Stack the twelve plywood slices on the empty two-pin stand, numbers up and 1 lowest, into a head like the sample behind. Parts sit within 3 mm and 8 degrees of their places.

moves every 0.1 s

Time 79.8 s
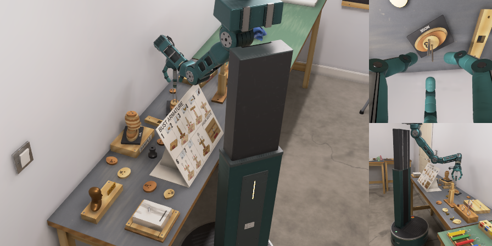C536 R487804772497600503416499446046t500468652i528516652m474515652e515760710

R514460504510487505500m498501501
R516465501512486505500i502501501
R517471499512486504500
R517477496512486502500
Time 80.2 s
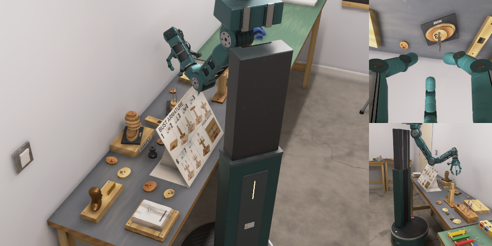C536 R493789773489598517427504432048t500468652i528516652m472516652e521766705

R517481494512486501500
R516485491511486499500
R517487490511485498500
R517489489510484497500
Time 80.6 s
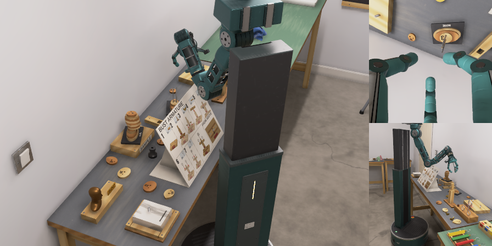C536 R500782770484594530443516420048t500468652i528516652m472516652e529772697

R518491488508484495500
R517493488507484494500
R516495489506484493500
R516496489505484493500
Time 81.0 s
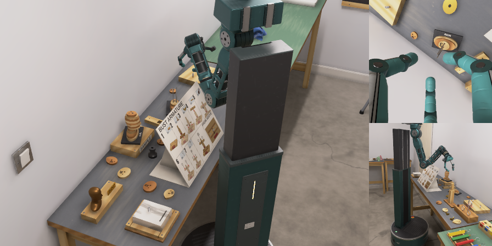C536 R507778765484592536464529411048t500468652i528516652m472516652e536776688

R516496488504484492500
R516496489503485493500
R513497491502487494500
R509498493501491496500
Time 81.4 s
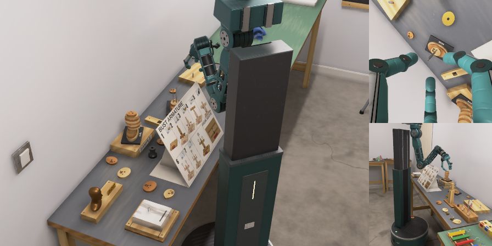C536 R513777761485592538487536408048t500468652i528516652m472516652e541778683

R506499496501494497500
R503499498
hold
hold
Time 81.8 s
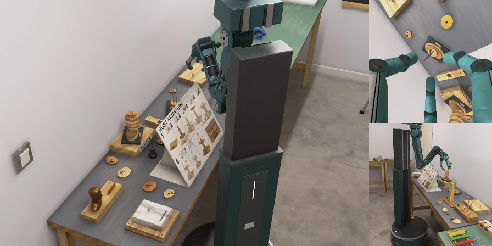C536 R515776759486592538493537407048t500468652i528516652m472516652e542778681

hold
B497500499
B487500494
B473500488
B459501483
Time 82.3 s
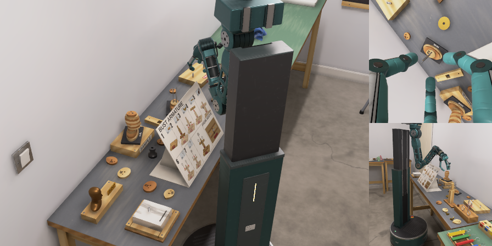C536 R518777757487592537491536407048t500468652i528516652m472516652e545778677

B448501479
B441501476
R501499497 B436501474
B436501472
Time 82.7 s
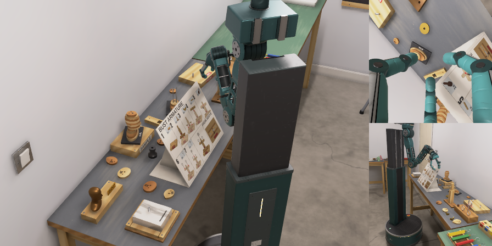C536 R534776735489591539485537408048t500468652i528516652m472516652e554778655

B439501472
B446501474
B456501479
B468501485
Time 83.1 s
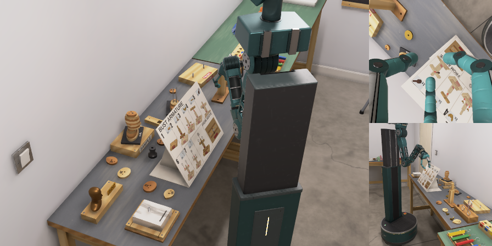C536 R548776715492591540478537410048t500468652i528516652m472516652e562778634

B482500493
B498500496
B514500491
B529500479
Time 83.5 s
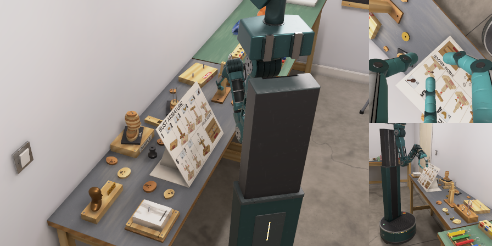C536 R550776712493591540476537410048t500468652i528516652m472516652e563778631

B541499467
B552498458
R501501503 B560497454
B564497453
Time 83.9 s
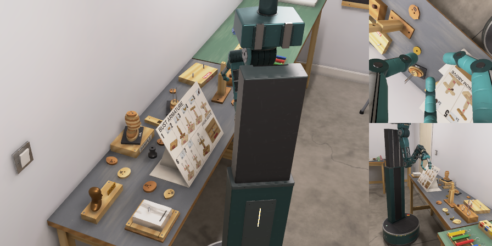C536 R559776734497591540467537413048t500468652i528516652m472516652e564778652

B563497455
B558497459
B550498465
B539499473
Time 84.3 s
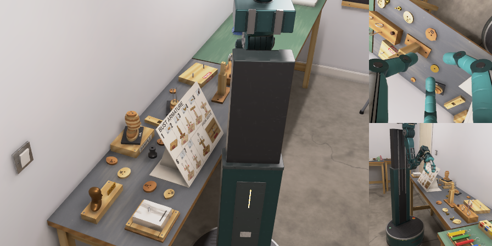C536 R573777760502592540457537418048t500468652i528516652m472516652e568778676

B526499483
R499498496 B512499492
B504499506
B505500519
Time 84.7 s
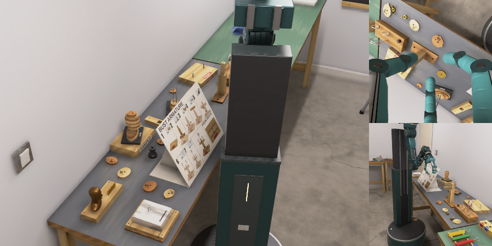C536 R577777767503592540454537419048t500468652i528516652m472516652e569778684

B512500534
R499501502 B518500546
B523501557
R499502505 B526501567
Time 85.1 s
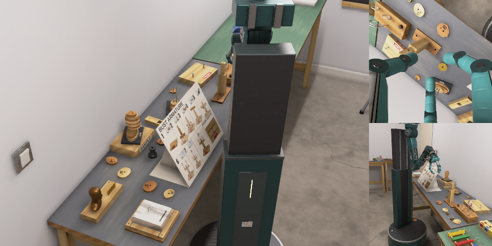C536 R564776772498591540464537414048t500468652i528516652m472516652e565778690

B529501574
R498499498 B530502579
B531502583
B531502583
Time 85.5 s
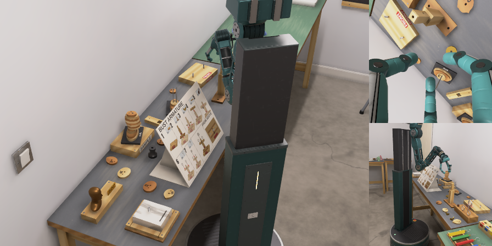C536 R536776781490592539483537409048t500468652i528516652m472516652e556778700

B531502580
B529502576
B526502569
B523501559
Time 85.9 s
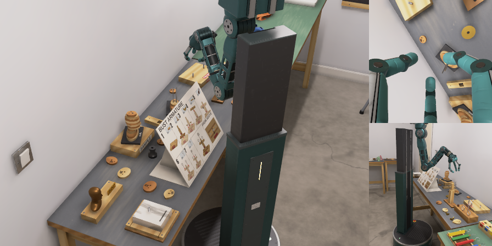C536 R508777784482592536503537407048t500468652i528516652m472516652e545778708

B519501547
B514501534
R502500500 B508500521
hold
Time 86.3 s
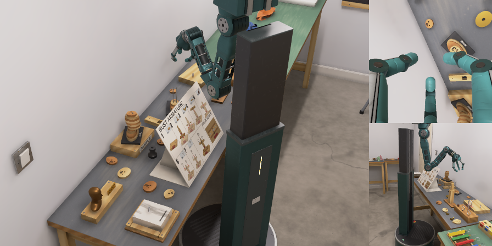C536 R494777782478592534513537408048t500468652i528516652m472516652e539778712

R503499500500500500500
hold
hold
hold
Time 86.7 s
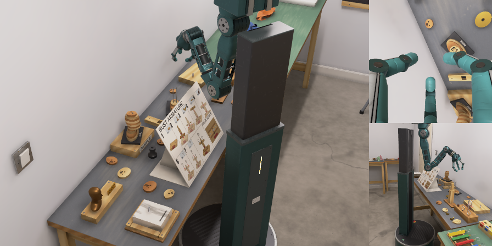C536 R495776782478592534513537408048t500468652i528516652m472516652e539778712

hold
R502499507
R505499514500500499500
R508508523
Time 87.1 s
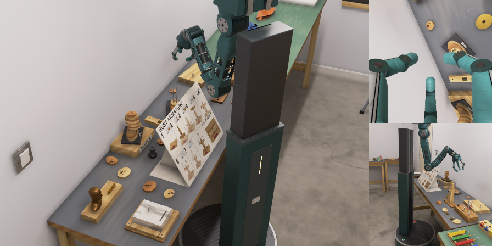C536 R496776785478592534513537408048t500468652i528516652m472516652e538778714

R509520530500499499500
R510531535498499499500
R510536537497499498500
R508539536495499498500
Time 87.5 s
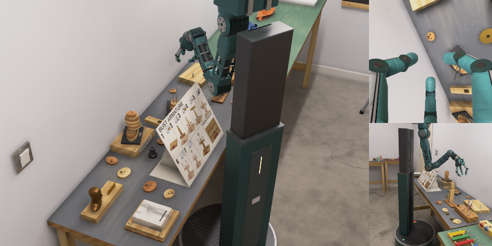C536 R500787798480593531515534407048t500468652i528516652m472516652e539778717

R504541535493499498500
R499542533491500497500
R494543530490500496500
R488544526489500495500
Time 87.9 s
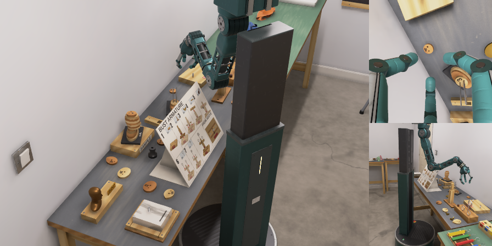C536 R500805812484597518517521404048t500468652i528516652m472516652e537775727

R483546521488500494500
R476545514489500493500
R472544506491501493500
R472538498495501493500
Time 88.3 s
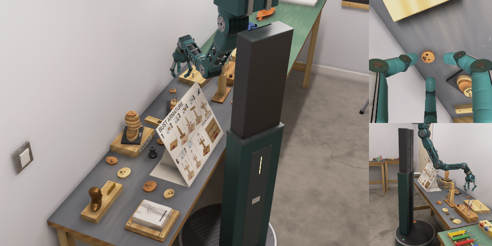C536 R492823818493600502518504402048t500468652i528516652m472516652e529767740

R475532493497501494500
R482523492499501496500
R489514493500501497500
R495507496
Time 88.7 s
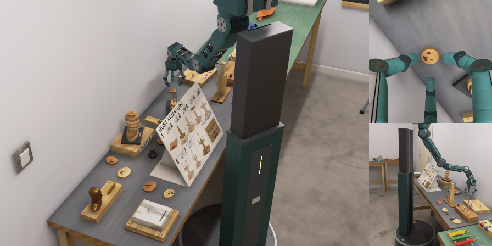C536 R484834815500600499516499401048t500468652i528516652m472516652e522764743

hold
hold
hold
R500508500500499501500
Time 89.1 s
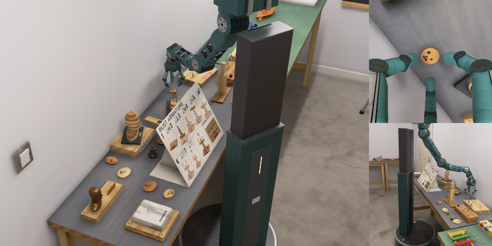C536 R484835815500600500516500401048t500468652i528516652m472516652e521763743

R499516499
R500521499
R500521500t500503500i498499500m502499500
R500518500t500503499i497498499m504498499
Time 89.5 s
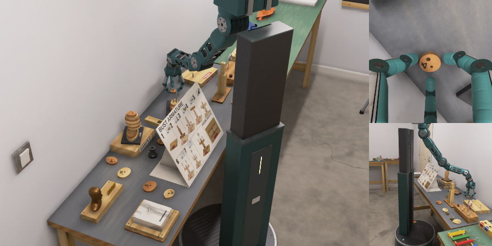C536 R484843814500600500517500401046t500470652i527516652m473516652e520762745

R500512500t500506498i492495497m508495497
R500506500t500501500i499500500m501500500
Rt500503499i496498499m504498499
Rt500507498i492496497m508495497
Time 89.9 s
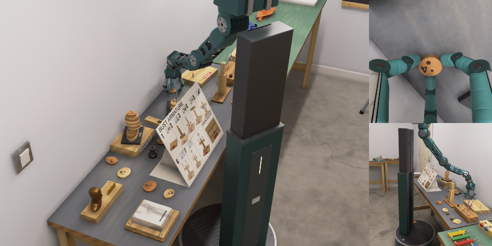C536 R483845814500600500517500401036t500473651i523513651m477513651e519760747

Rt500510497i488493495m512493495
R500500500500499500500
hold
R500495500i490494496
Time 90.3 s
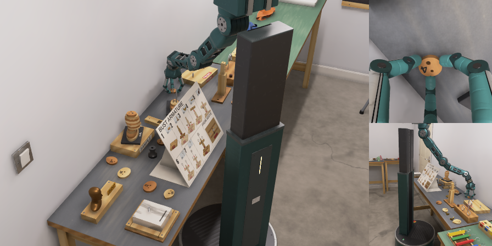C536 R483845814500600500518500402034t500474651i522512651m478512651e519760746

R500489500
R500484500
R500482499
R500484500
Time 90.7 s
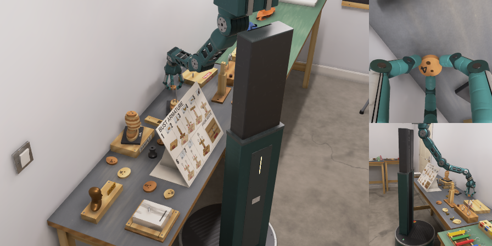C536 R483839814499600500518500402034t500474651i522512651m478512651e521763744

R500489500
R500495500
R500498500
hold
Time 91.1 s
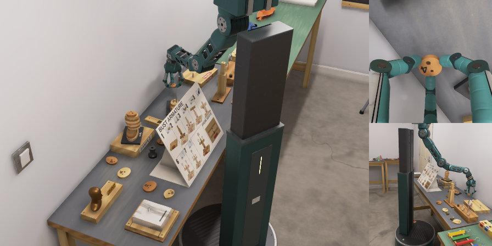C536 R483836814500600500518500402034t500474651i522512651m478512651e521763743

hold
R506494503500500501500
R514486507501500502500
R526478510502501504500
R535473509505501506500
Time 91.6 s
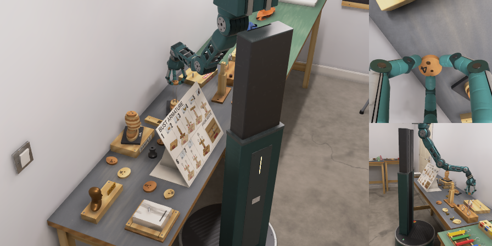C536 R489832817497600501518502402034t500474651i522512651m478512651e526766741

R539469501509501508500
R539466489513501508500
R531466473516501507500
R521466461517501506500
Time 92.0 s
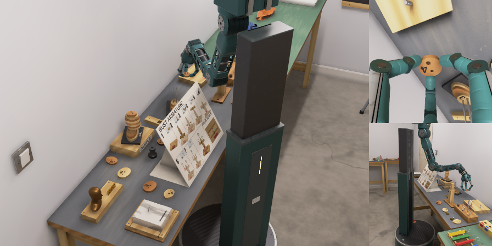C536 R504818814486597518515520403034t500474651i522512651m478512651e538775725

R508469452514502504500
R497471450510502503500
R489477453506502503500
R486482459503502502500
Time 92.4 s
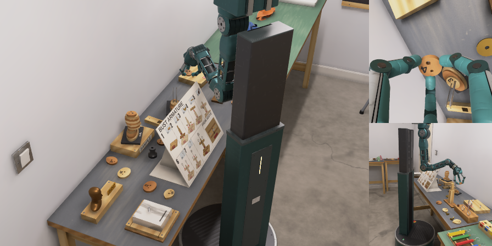C536 R504806795481592534511537408034t500474651i522512651m478512651e547780704

R486487470
R490491480500501501500
R494496490
hold
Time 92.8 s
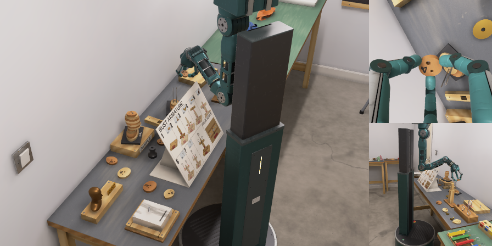C536 R500801785481591536509538408034t500474651i522512651m478512651e549780699

hold
hold
B499500501
B494500506
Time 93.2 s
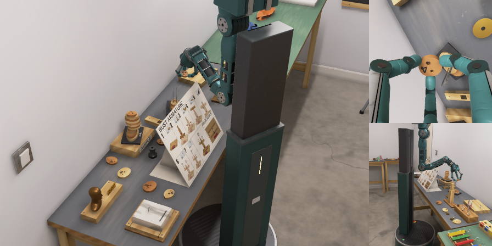C536 R500802785481592535509537408034t500474651i522512651m478512651e549780699

B487500514
B484500516
B489500508
B490500491
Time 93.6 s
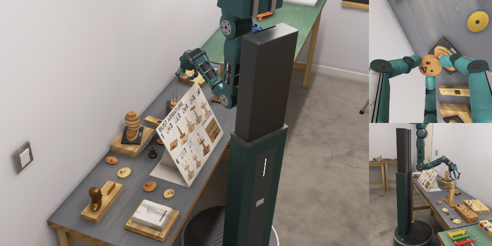C536 R500801778479591535512538408034t500474651i522512651m478512651e552780695

B484500472
R499502504499500500500 B473501453
B465502439
R505497495 B461503434
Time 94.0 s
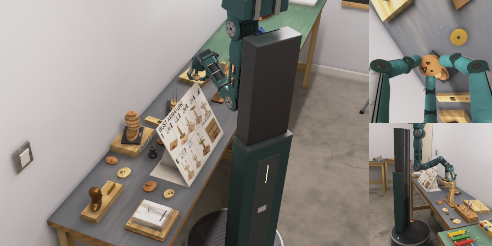C536 R519802777484592536500537407034t500474651i522512651m478512651e558780688

B463502438
B470502450
B481501467
R495503506
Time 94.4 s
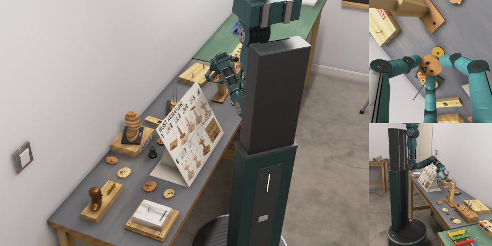C536 R539801771488591539488537408034t500474651i522512651m478512651e566780677

R496503505t500509497i490495497
hold
hold
hold
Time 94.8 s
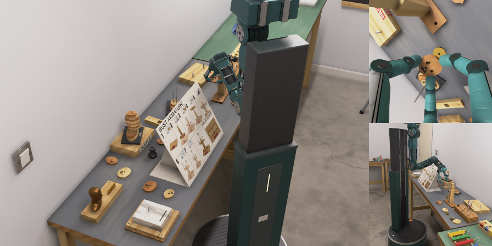C536 R537802772489592538488537408034t500475651i522513651m478512651e566780677

hold
hold
hold
hold
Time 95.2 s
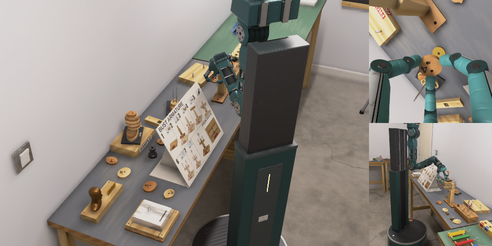C536 R537802772489592538488537408034t500475651i522513651m478512651e566780677

hold
R497492499500502501500
R491485499499504503500
R481483500498507505500
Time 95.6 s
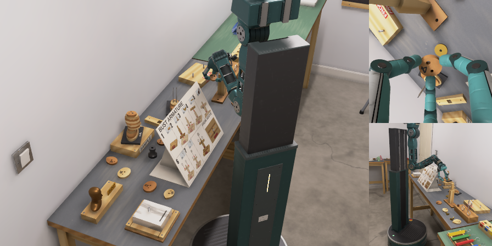C536 R535798771488592538484536408034t500475651i522513651m478512651e565780679

R473487501496511507500
R467491501495514507500
R464495501494515507500
R463498500492515506500
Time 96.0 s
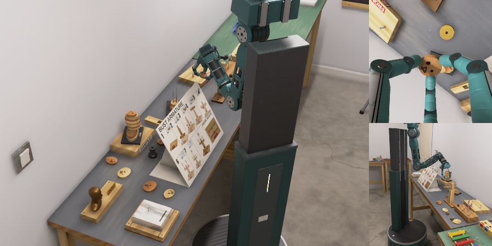C536 R521795772485593534463527411034t500475651i522513651m478512651e559779689

R463500501490515505500
R463502502489515504500
R464504502489514502500i489494495m509494496
R466506502488514500500
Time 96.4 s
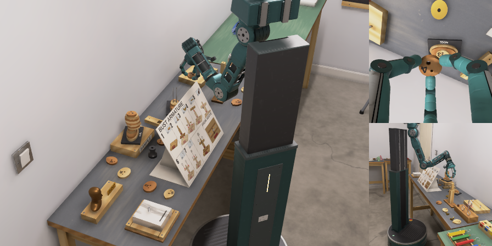C536 R506796772487597522444512418034t500475651i522512651m478513651e545774701

R467508501488514498500
R467510501488513496500
R469513501488513495500
R472516501489512495500
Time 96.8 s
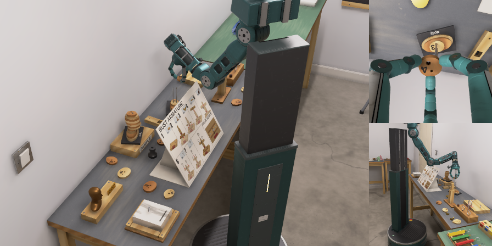C536 R493801772496600507429502430034t500475651i521512651m478513651e531765711

R477519500491510495500
R483518499494507496500
R490514499496504497500
R496507499
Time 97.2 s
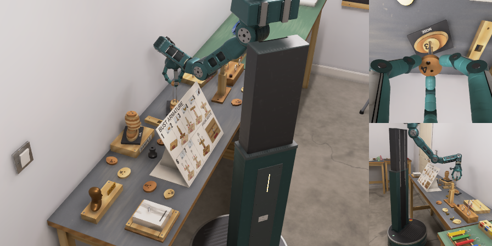C536 R487808771502600499423501436034t500475651i521512651m478513651e522757717

hold
hold
hold
R500505500
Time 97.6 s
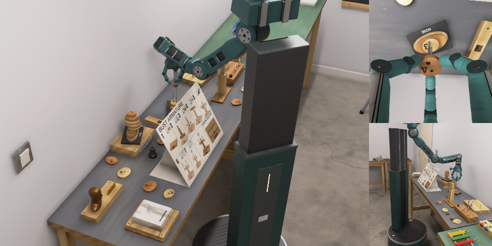C536 R487808771502600499423501436034t500475651i521512651m478513651e522757717

R499509500500500501500
R499511500
R500509500
R500509500
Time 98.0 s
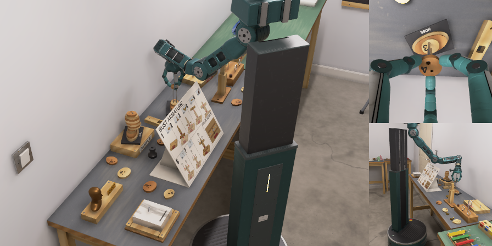C536 R487812771501600499423500436034t500475651i521512651m478513651e522757717

R500511500
R500518500
R500526500
R500533500
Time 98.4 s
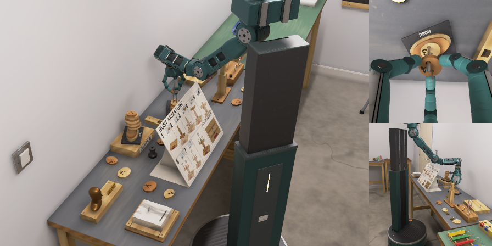C536 R487821771501600499423500436034t500475651i521512651m478513651e522757717

R500535500
R500532500
R500526500
R500516500
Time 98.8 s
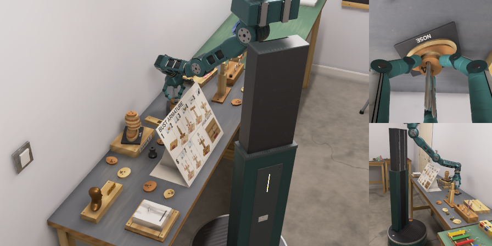C536 R487833771501600499423500436034t500475651i521512651m478513651e520754719

R500509500t500507497i492496497m507496498
Rt500502499i497499499m502499499
R500501500t500499500i501500500m499500500
Rt500499500
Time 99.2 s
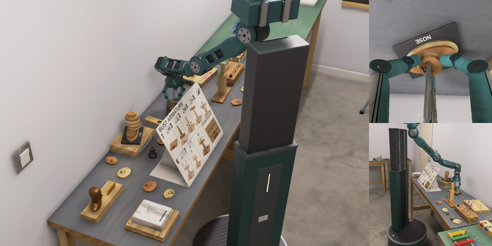C536 R487834771501600499423500436036t500473652i523513652m477513651e519753720

Rt500498500i501501500m499501500
Rt500498500i502501500m498501500
Rt500497500i503502500m497501500
hold
Rt500498501i503502501m498501501
Rt500498501m498501501
Rm498501501
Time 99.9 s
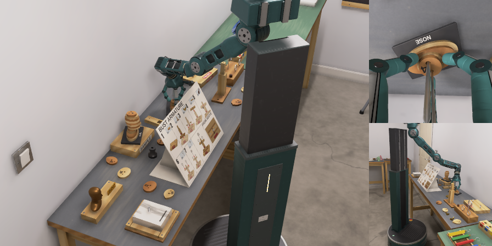C536 R487834771501600499423500436047t500468653i527516652m473516652e519753720

Rt500499500i501501500
Rt500499500m499501500
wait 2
R500490500
R500479501
R500464500
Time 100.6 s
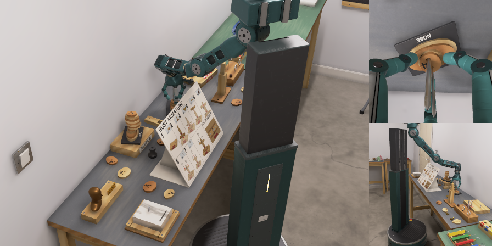C536 R487830771501600499423500436048t500467652i528516652m472516652e520755719

R501454499t500497500i503502500m497502500
R499446499
R497445496501498501500
R490453486503493504500t500499500
